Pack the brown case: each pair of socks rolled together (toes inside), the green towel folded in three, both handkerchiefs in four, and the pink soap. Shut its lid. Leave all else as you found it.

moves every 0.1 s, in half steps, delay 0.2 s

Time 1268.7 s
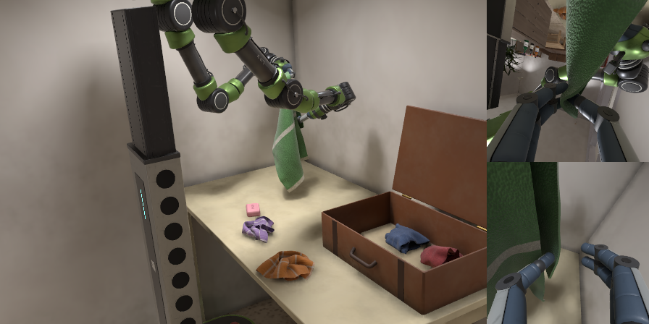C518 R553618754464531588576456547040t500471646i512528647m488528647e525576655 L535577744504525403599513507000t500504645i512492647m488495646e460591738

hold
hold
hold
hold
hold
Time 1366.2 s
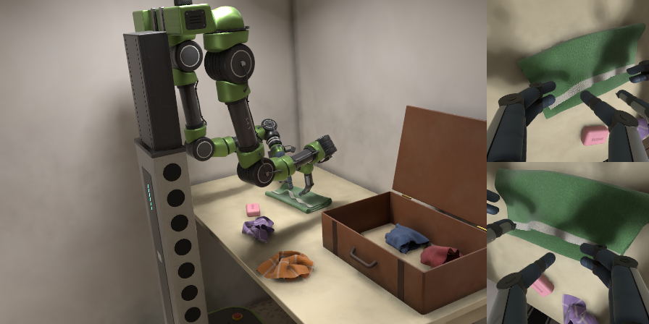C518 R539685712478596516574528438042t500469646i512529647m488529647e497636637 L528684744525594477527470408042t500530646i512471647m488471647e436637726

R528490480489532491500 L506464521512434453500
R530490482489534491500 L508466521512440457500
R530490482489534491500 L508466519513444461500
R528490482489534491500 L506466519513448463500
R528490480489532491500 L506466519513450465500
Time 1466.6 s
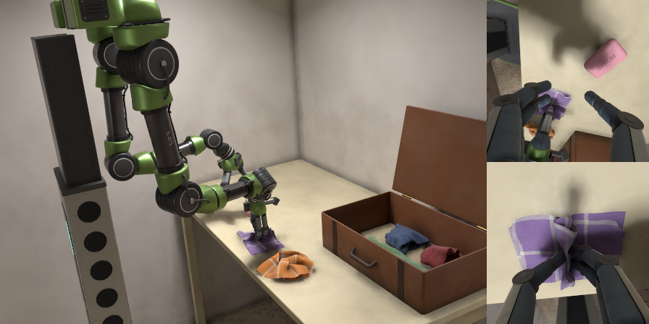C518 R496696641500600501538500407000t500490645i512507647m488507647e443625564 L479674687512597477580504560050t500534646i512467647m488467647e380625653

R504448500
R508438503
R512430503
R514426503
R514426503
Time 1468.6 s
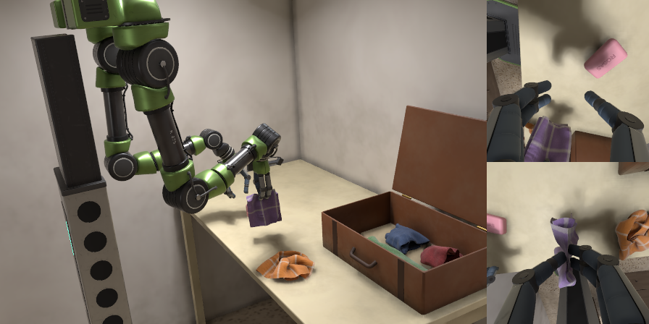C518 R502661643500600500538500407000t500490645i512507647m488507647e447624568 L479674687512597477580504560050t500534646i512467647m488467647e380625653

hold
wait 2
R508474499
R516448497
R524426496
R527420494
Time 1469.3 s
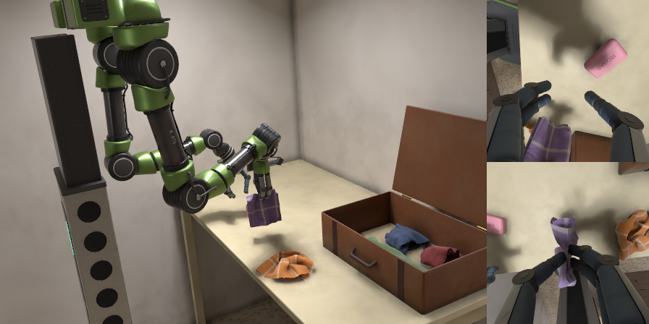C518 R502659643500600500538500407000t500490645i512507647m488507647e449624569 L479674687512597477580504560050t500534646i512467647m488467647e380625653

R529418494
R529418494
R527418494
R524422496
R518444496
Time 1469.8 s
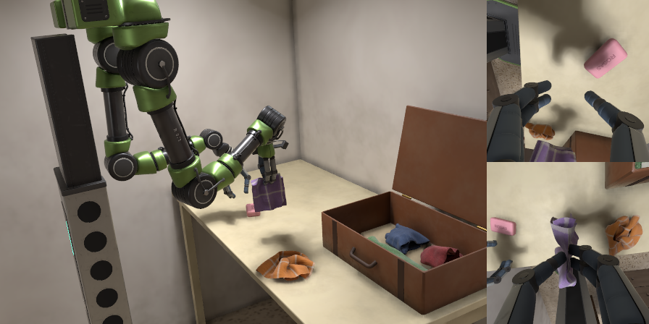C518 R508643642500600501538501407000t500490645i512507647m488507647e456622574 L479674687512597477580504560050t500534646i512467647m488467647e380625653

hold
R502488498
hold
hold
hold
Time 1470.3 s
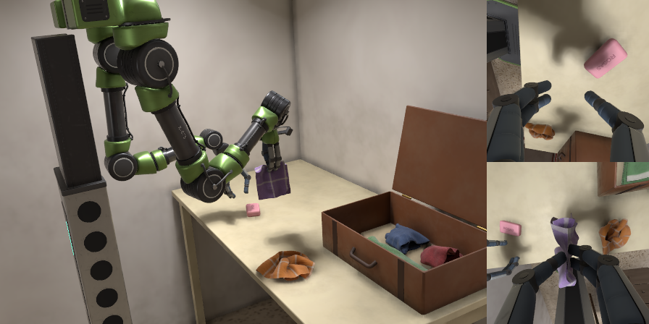C518 R511635642500600500538500407000t500490645i512507647m488507647e459620576 L479674687512597477580504560050t500534646i512467647m488467647e380625653

B501498500
B503489500
B506476500
B510462500
B514451500
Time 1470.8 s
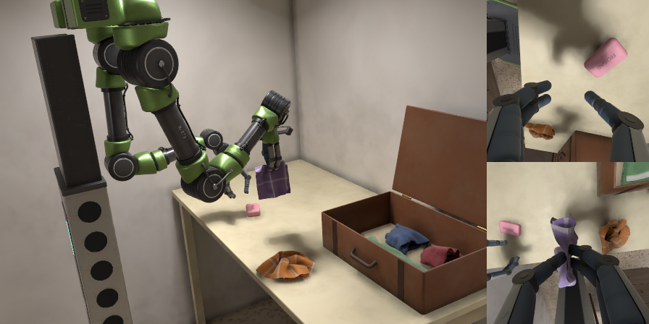C518 R512635641500600500538500407000t500490645i512507647m488507647e463620573 L481674686513596477580504560050t500534646i512467647m488467647e383625649

B516444500
B516442500
B515444500
B513451500
B511460500
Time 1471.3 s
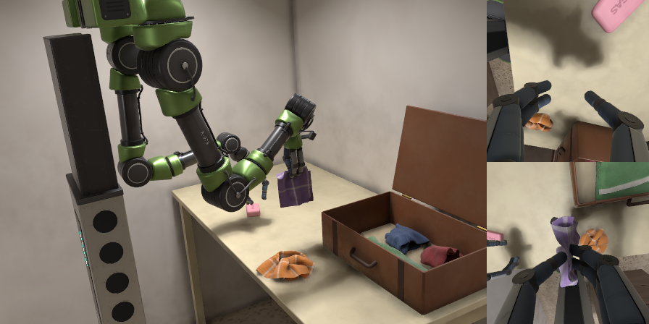C518 R533635617500600501538501407000t500490645i512507647m488507647e482620550 L501674663512597477580504560050t500534646i512467647m488467647e403625627

B508473500
B504486500
hold
hold
hold
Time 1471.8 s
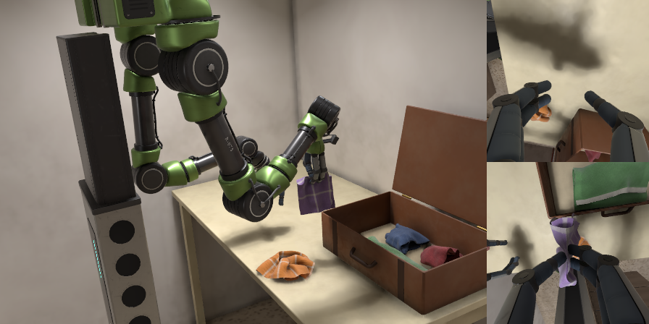C518 R543635604500600501538501407000t500490645i512507647m488507647e491620540 L511673650512597477580504560050t500534646i512467647m488467647e411625617

hold
hold
hold
hold
hold
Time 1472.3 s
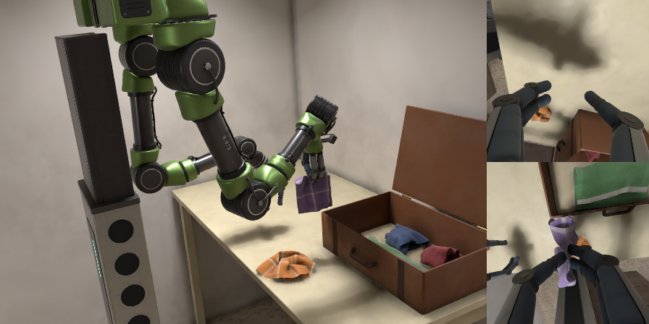C518 R542635606500600500538500407000t500490645i512507647m488507647e491620540 L511674651512597477580504560050t500534646i512467647m488467647e411625617

hold
hold
hold
R526500480500498500500
R553498464
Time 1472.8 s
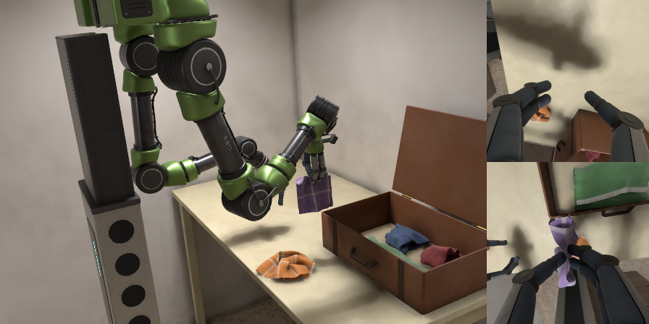C518 R542635606500600500538500407000t500490645i512507647m488507647e491620540 L511674651512597477580504560050t500534646i512467647m488467647e411625617

R574498450500496500500
R583498447
R583500445500496500500
R583498445
R583498445498496498500
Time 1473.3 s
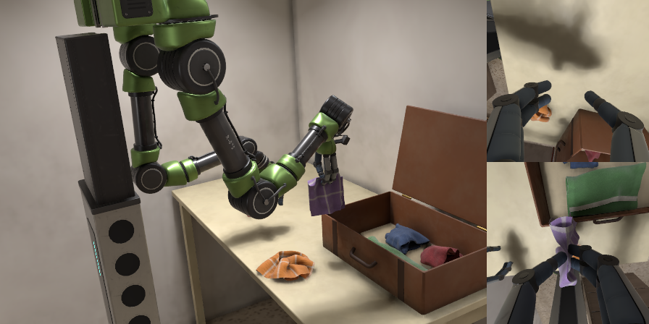C518 R554635598500600500540501408000t500490645i512507647m488507647e498618540 L511674651512597477580504560050t500534646i512467647m488467647e411625617

R583498445498496498500
R581502441
R580506436500498500500
R578508434
R576510432
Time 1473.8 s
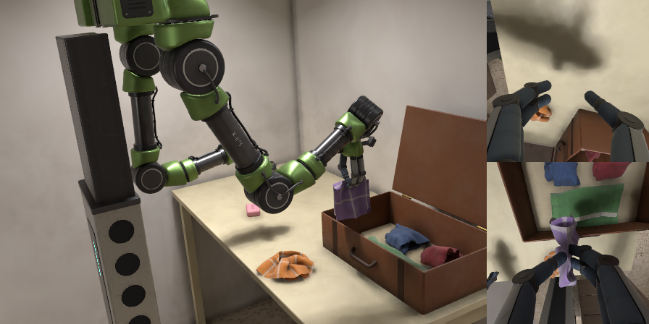C518 R572635587500600500542500409000t500490645i512507647m488507647e508614538 L511674651512597477580504560050t500534646i512467647m488467647e411625617

R574510432
R574510432
R574510432
R576510432
R576512430
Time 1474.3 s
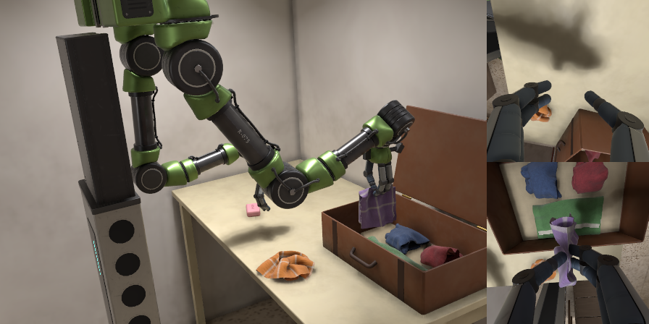C518 R586637575500600500542500409000t500490645i512507647m488507647e516611535 L511674651512597477580504560050t500534646i512467647m488467647e411625617

R572510434
R550506452
hold
hold
hold
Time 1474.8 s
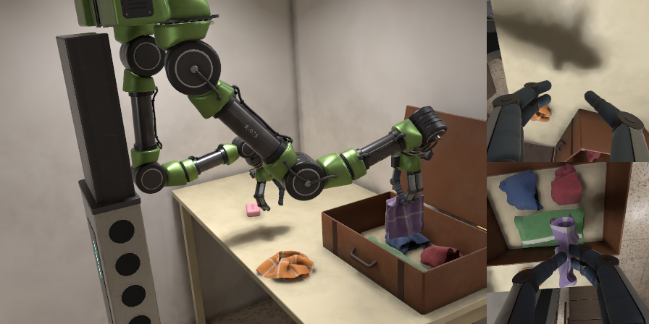C518 R602640561499600500542500409000t500490645i512507647m488507647e526604531 L511674651512597477580504560050t500534646i512467647m488467647e411625617

hold
hold
hold
hold
hold
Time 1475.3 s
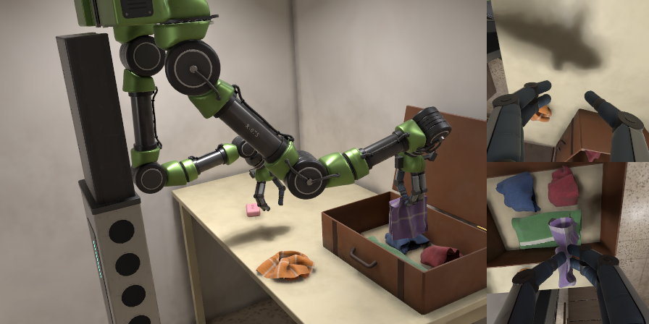C518 R602640561500600500542500409000t500490645i512507647m488507647e527604531 L511674651512597477580504560050t500534646i512467647m488467647e411625617

hold
hold
hold
hold
hold
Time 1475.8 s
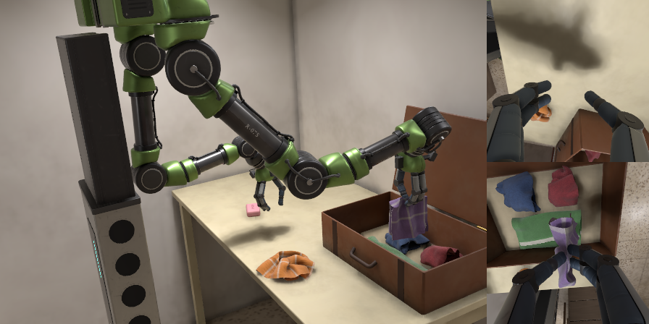C518 R602640561500600500542500409000t500490645i512507647m488507647e527604531 L511674651512597477580504560050t500534646i512467647m488467647e411625617

hold
hold
hold
hold
hold
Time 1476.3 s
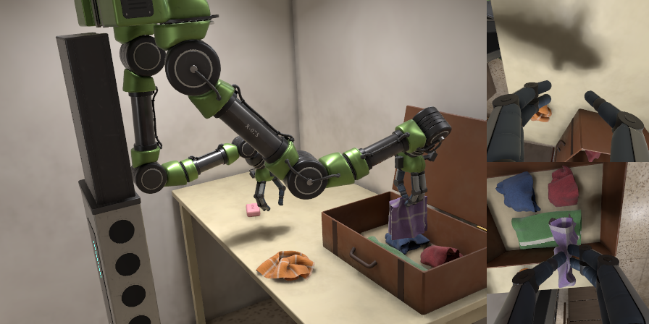C518 R602640561500600500542500409000t500490645i512507647m488507647e527604531 L511674651512597477580504560050t500534646i512467647m488467647e411625617

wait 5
R505514486
R514530473
R521542462
R524548458
R524550456
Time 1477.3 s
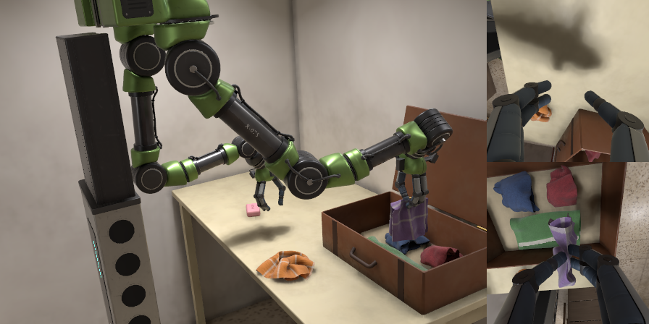C518 R604643559500600500542500409000t500490645i512507647m488507647e527603530 L511674651512597477580504560050t500534646i512467647m488467647e411625617

R522550456
R519552461
R515554467
R512556473
R510556473
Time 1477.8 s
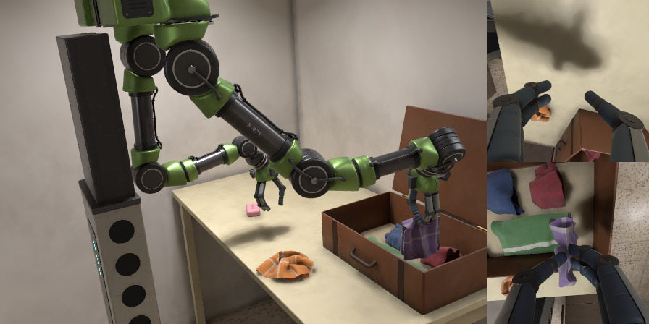C518 R609654550500600500542500409000t500490645i512507647m488507647e530601526 L511674651512597477580504560050t500534646i512467647m488467647e411625617

R510556473
R508556477
R500548494498500498500
R493538511494500496500
R486530527492500495500
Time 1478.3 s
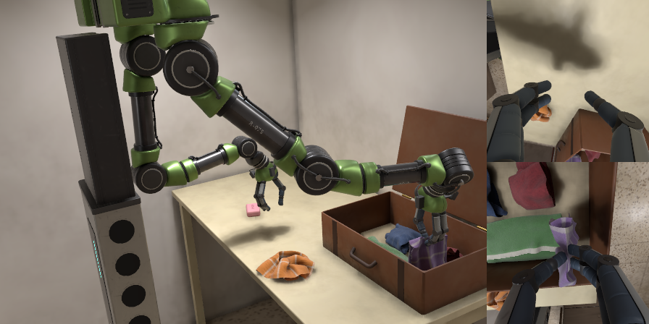C518 R612666545500600500542500409000t500490645i512507647m488507647e533598524 L511674651512597477580504560050t500534646i512467647m488467647e411625617

R481526533492500495500
R481526535492500497500
R481524533492500495500
R483524535492500495500
R481524535492500495500
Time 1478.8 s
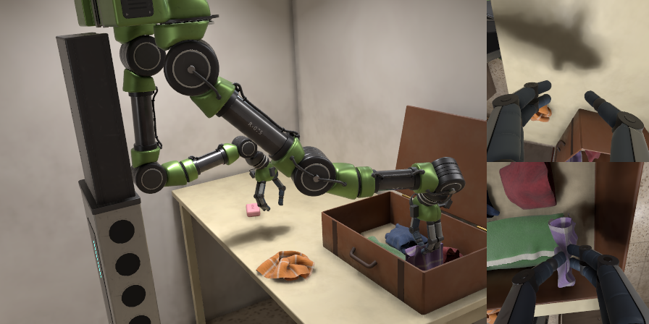C518 R609672550502600495542495409000t500490645i512507647m488507647e530601528 L511674651512597477580504560050t500534646i512467647m488467647e411625617

R481522537492500495500
R481520537492500495500
R481522537490500495500
R481522537490500495500
R481522537490500495500
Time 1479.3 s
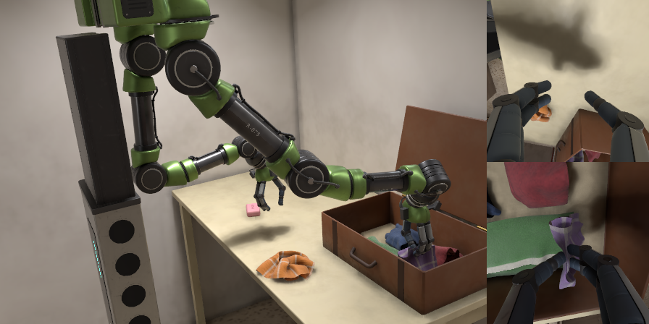C518 R606677556505599490542489410000t500490645i512507647m488507647e527603531 L511674651512597477580504560050t500534646i512467647m488467647e411625617

R481522535492500495500
R481522535492500495500
R481522535492500497500
R481520535492500495500
R481516533492500495500
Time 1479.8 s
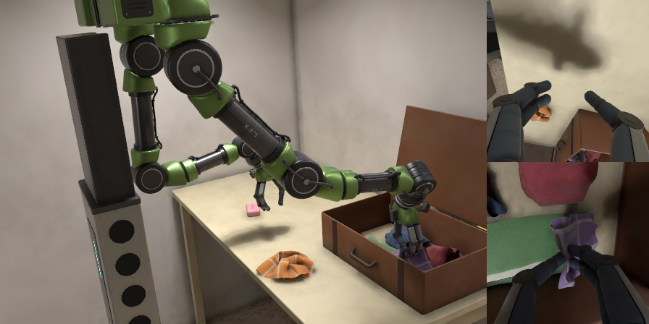C518 R603682564508598483541481411000t500490645i512507647m488507647e523605536 L511674651512597477580504560050t500534646i512467647m488467647e411625617

R484516529490500495500
R486514529490500495500
R486514529492500497500
R484514529492500495500
R484514529492500495500
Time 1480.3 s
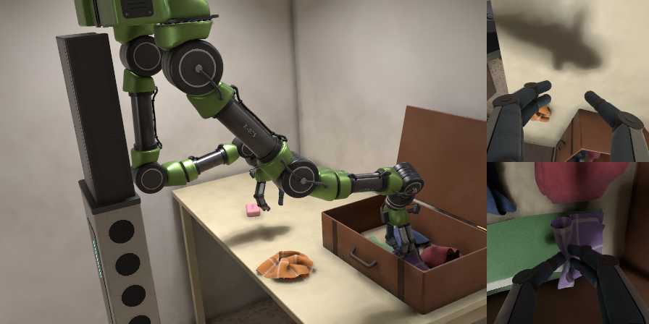C518 R600686570511597477541474412000t500490645i512507647m488507647e521606540 L511674651512597477580504560050t500534646i512467647m488467647e411625617

R484514527492500495500
R488508519
hold
hold
hold
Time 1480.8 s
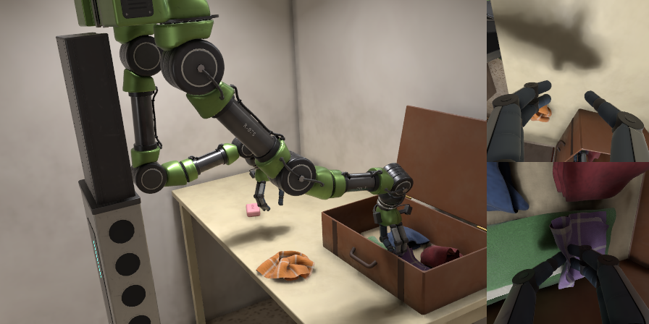C518 R597689576513595472540469414000t500490645i512507647m488507647e520606543 L511674651512597477580504560050t500534646i512467647m488467647e411625617

hold
hold
R496498504t500517492m500487494
R495498508t500507495i500496497m500496497
R493498509t500488500i500514500m500515500
R493498509t500475500i500521500m500521500
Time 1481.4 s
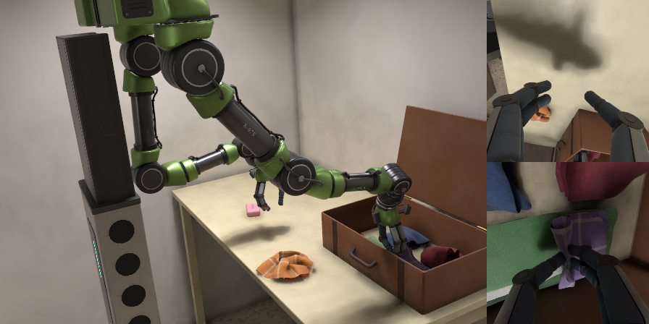C518 R597689576513595472540469414000t500490645i512507646m488507647e520606543 L511674651512597477580504560050t500534646i512467647m488467647e411625617

R493496509t500473501i500527501m500527501
R493496509t500483500
R493496509m500510500
R493498509
R493498509
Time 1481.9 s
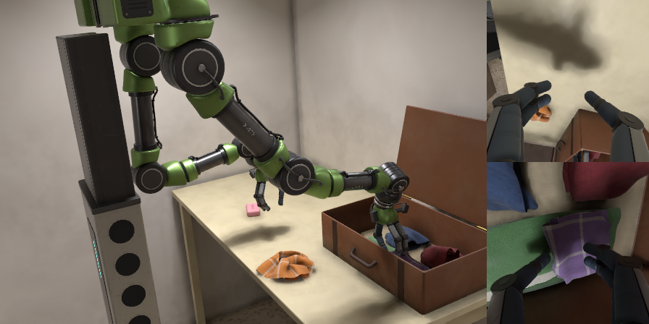C518 R596689578514595472540469414053t500464645i512534647m488534647e519606544 L511674651512597477580504560050t500534646i512467647m488467647e411625617

R493498509
R493498509
R493498509
R493498509
R493496509
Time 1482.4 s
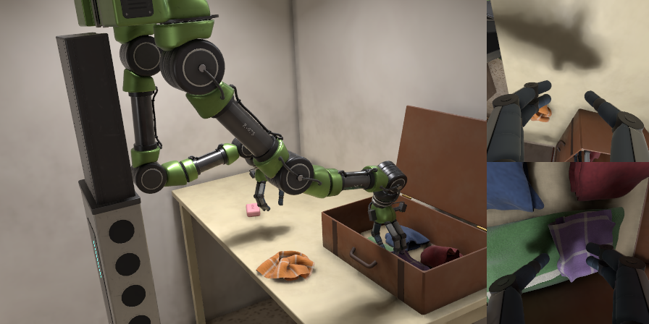C518 R595689580513595472540469414055t500463645i512535647m488535647e519606545 L511674651512597477580504560050t500534646i512467647m488467647e411625617

R493496509
R493496509
R493498509
R493496509
R491488511502500502500
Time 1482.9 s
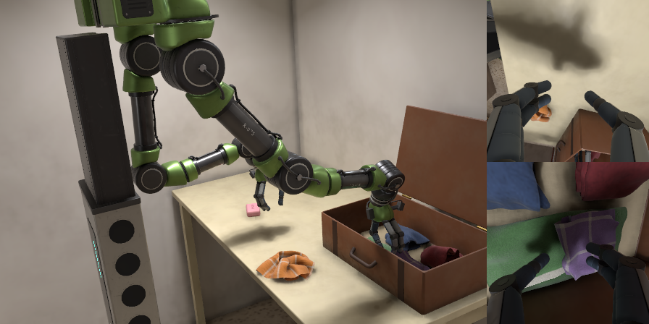C518 R594688583514595472540469414055t500463645i512535647m488535647e518606546 L511674651512597477580504560050t500534646i512467647m488467647e411625617

R491476513506500504500
R491468513510500505500
R491462511512500505500
R496454500515500507500
R501444488521500510500
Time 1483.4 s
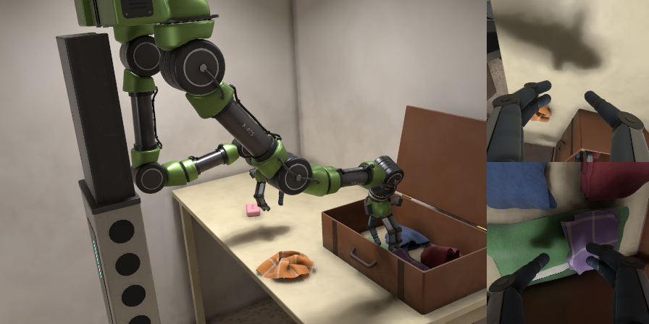C518 R592684585511596476541474412055t500463645i512535647m488535647e517607546 L511674651512597477580504560050t500534646i512467647m488467647e411625617

R506436480525500510500
R506432476525500512500
R506432474525500512500
R506434474525500512500
R503452482
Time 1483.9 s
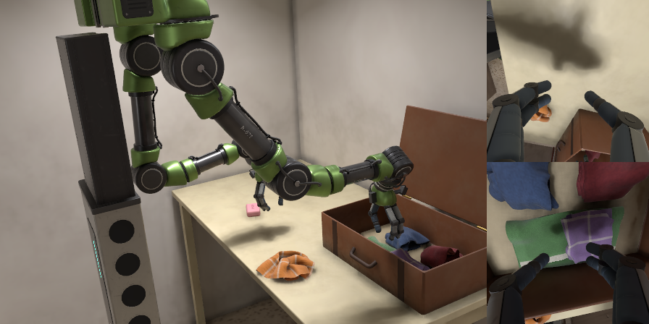C518 R593673583505599490542489410055t500463645i512535647m488535647e517608541 L511674651512597477580504560050t500534646i512467647m488467647e411625617

R501472490510500505500
hold
hold
hold
hold
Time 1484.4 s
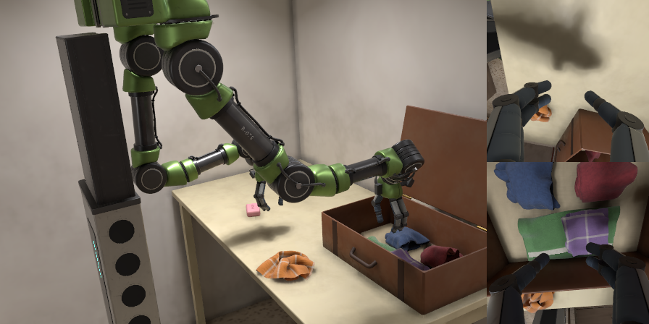C518 R594666581500600500542500409055t500463645i512535647m488535647e519608538 L511674651512597477580504560050t500534646i512467647m488467647e411625617

R478482496t500508500i500495500m500495500
R459466491t500510500
R443452487t500505500i500495500m500495500
R437448485t500504500i500495500m500494500
R427462482500498500500i500495500m500494500
R420478477500494500500t500503499i500498499m500498499
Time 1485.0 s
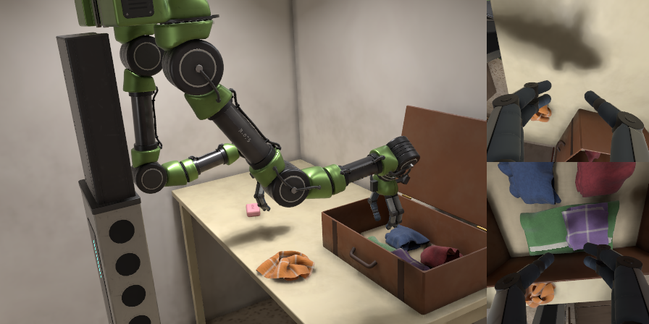C518 R589662580500600500542500409043t500471645i512531647m488531647e514611536 L511674651512597477580504560050t500534646i512467647m488467647e411625617

R414492475500492500500t500509498i500494498m500494498
R410496472500492502500t500502500i500498500m500497500
R410498472500492502500t500505499i500495499m500494499
R410502470500490502500t500496501i500501501m500502501
R412512471500488500500
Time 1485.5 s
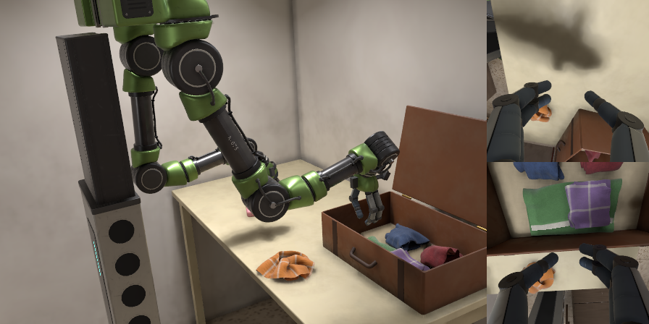C518 R573657575501600500545500411030t500477644i512525646m488524646e501618532 L511674651512597477580504560050t500534646i512467647m488467647e411625617

R414524469500484500500
R418532469500484500500
R424534470500482502500
R446524477
R469514487
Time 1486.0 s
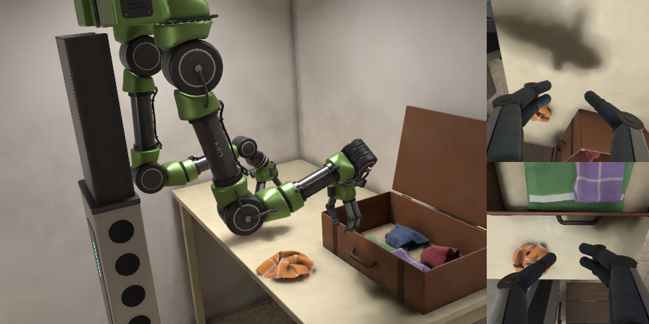C518 R556660569501600500553500415034t500474645i512525647m488525647e485623527 L511674651512597477580504560050t500534646i512467647m488467647e411625617

hold
hold
hold
R498498500
R492502497503490488500
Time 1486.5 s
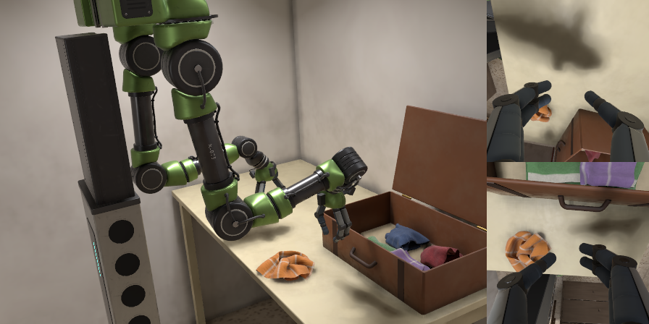C518 R549664566500600500557500418035t500474645i512525647m488525647e479624525 L511674651512597477580504560050t500534646i512467647m488467647e411625617

R482508495509472467500
R474514494512454449500
R471518492513442441500
R469518491509436439500
R471520492505434442500
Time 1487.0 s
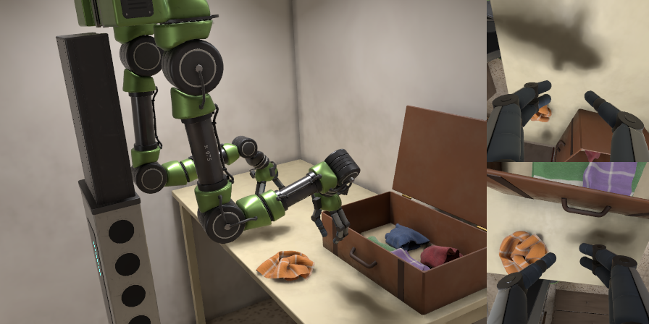C518 R548665566513599505566495425035t500474645i512525647m488525647e472625523 L511674651512597477580504560050t500534646i512467647m488467647e411625617

R471522492503432444500
R473522492500430448500
R473522490498428450500
R473520490494428451500
R473520490492426453500
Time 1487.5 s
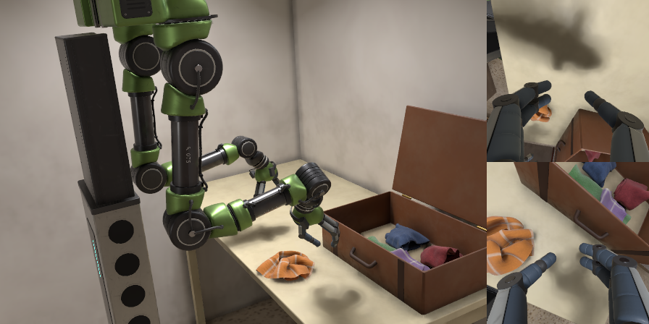C518 R543670564547585525586463465035t500474645i512525647m488525647e449623515 L511674651512597477580504560050t500534646i512467647m488467647e412625617

R473520492490426455500
R474522494487422459500
R476526496485418465500
R480528500482414470500
R480530502482410474500
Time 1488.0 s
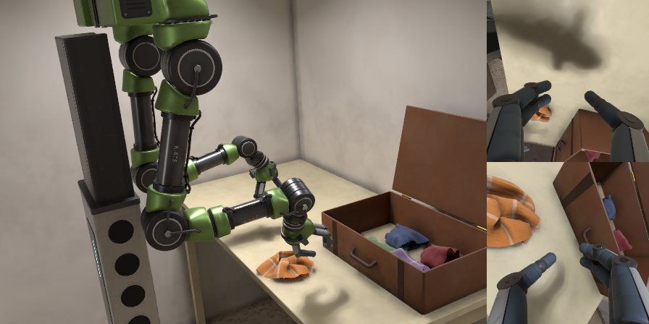C518 R538674563552570548576436512035t500474645i512525647m488525647e440620512 L511673651512597477580504560050t500534646i512467647m488467647e412625617

R482530504480408476500
R482530504480404478500
R483528507480402480500
R483528507479398482500
R483528507477394484500
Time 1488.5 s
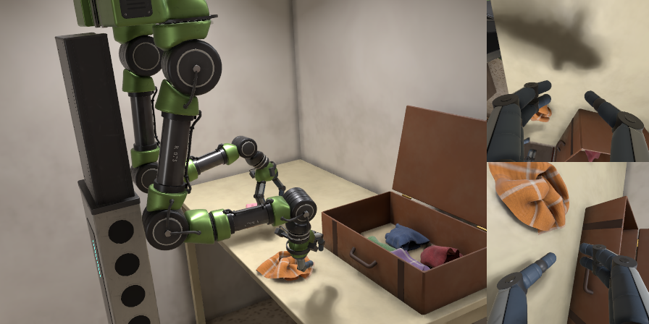C518 R534680564528570566539430559035t500474645i512525647m488525647e444622514 L511674651512597477580504560050t500534646i512467647m488467647e412625617

R483528507475390486500
R483528509475384490500
R483528509473380492500
R483534513476398496500
R483542517484434497500
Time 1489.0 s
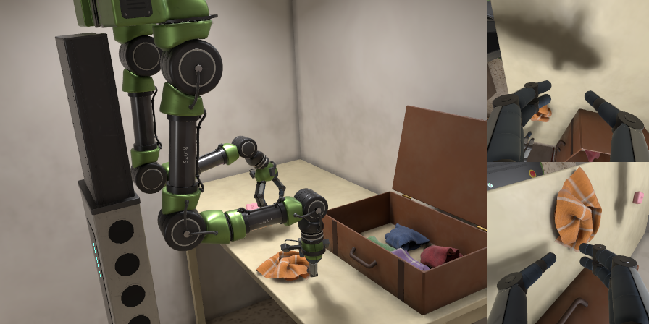C518 R530685566490579561484438577035t500474645i512525647m488525647e452624515 L511674651512597477580504560050t500534646i512467647m488467647e412625617

R485542517
R489528511
hold
hold
hold
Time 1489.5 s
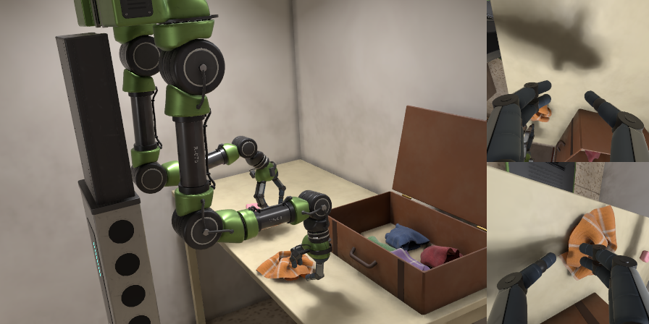C518 R527693568468585542448447567035t500474645i512525647m488525647e460625517 L511674651512597477580504560050t500534646i512467647m488467647e411625617

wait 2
R495504508
R491510513
R486514519
R486514519
R486510519
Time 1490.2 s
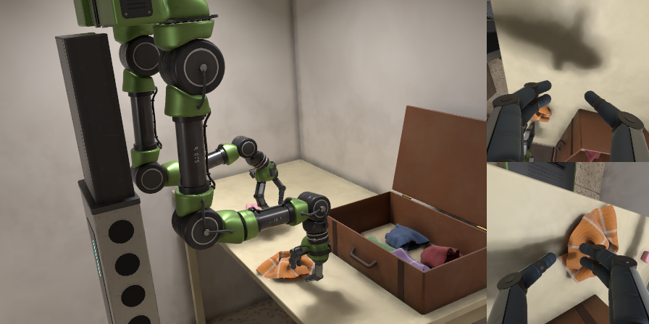C518 R526695570468585542449447568035t500474645i512525647m488525647e460625517 L511674651512597477580504560050t500534646i512467647m488467647e411625617

R489504517
R489500517
R489500517
R489500517
R489500517
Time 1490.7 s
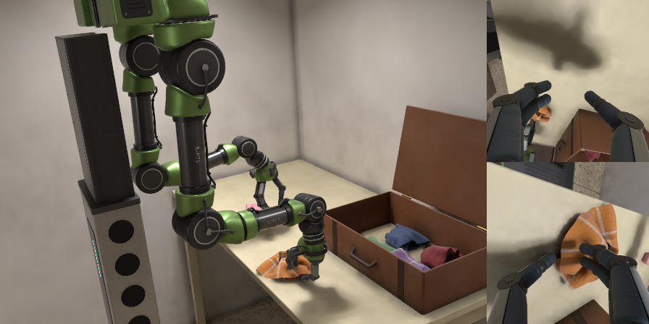C518 R524696573468585542449447568035t500474645i512525647m488525647e461625517 L511674651512597477580504560050t500534646i512467647m488467647e411625617

R491498517
R491498515
R493494513500492500500
R497490510498484500500
R501486508498478498500
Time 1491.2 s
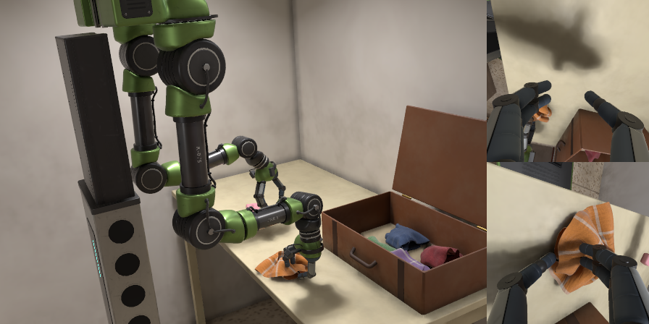C518 R522696577468585542449447568035t500474645i512525647m488525647e461625517 L511674651512597477580504560050t500534646i512467647m488467647e411625617

R503484508498476498500
R505486506498472498500
R507488507498468498500
R510490505498466498500
R511490507498466498500
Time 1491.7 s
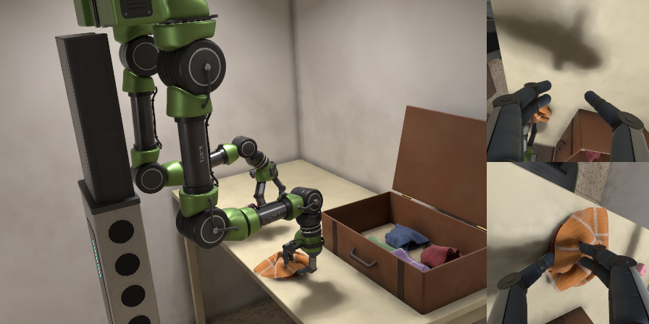C518 R522694579463586535438449559035t500474645i512525647m488525647e464625519 L511674651512597477580504560050t500534646i512467647m488467647e411625617

R510492505500474498500
hold
hold
hold
hold
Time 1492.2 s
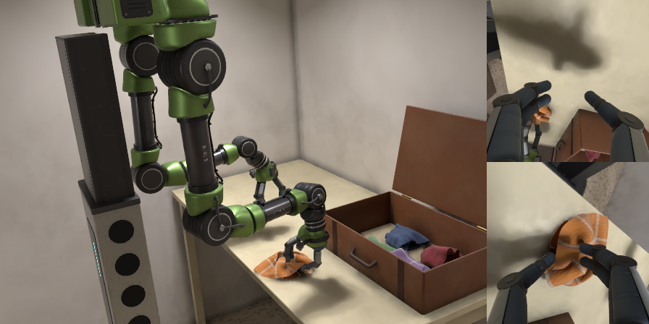C518 R524693580458586527427450547035t500474645i512525647m488525647e467625521 L511674651512597477580504560050t500534646i512467647m488467647e411625617

R500502498t500503500i500496500m500496500
R502504498t500504500i500495500m500495500
R504504496t500504500i500495500m500495500
R504504496t500504500i500495500m500495500
R504504496t500504500i500495500m500495500
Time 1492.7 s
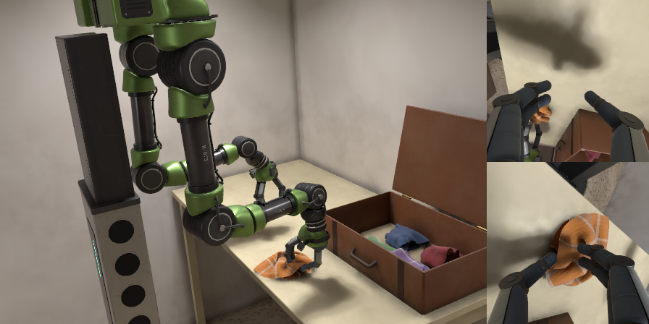C518 R525693580458586527427450547028t500476645i512522647m488522647e467625521 L511674651512597477580504560050t500534646i512467647m488467647e411625617

R504504496t500504500i500495500m500495500
R504504496t500504500i500495500m500495500
R504504496t500504500i500495500m500495500
R504504496t500504500i500495500m500495500
R504504496t500504500i500495500m500495500
